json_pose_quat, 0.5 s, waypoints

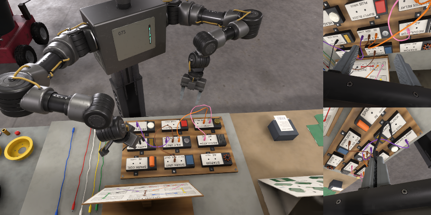R 502 -234 319, -16 34 -93, -90 -43 0, 3. L 435 116 286, 19 -27 -94, 82 58 0, 70. Base. Camera 891 -348 1032, -52 34 -79, 54 84 0
{"right": {"position": [0.502, -0.234, 0.319], "rotation": [0.102, -0.829, 0.525, 0.163], "gripper": 0.003}, "left": {"position": [0.435, 0.116, 0.286], "rotation": [0.148, 0.454, 0.875, -0.078], "gripper": 0.070}, "base": [0.000, 0.000, 0.000]}

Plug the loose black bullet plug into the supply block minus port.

{"right": {"position": [0.491, -0.219, 0.351], "gripper": 0.000}, "left": {"position": [0.442, -0.048, 0.294], "rotation": [0.145, 0.455, 0.876, -0.074]}}
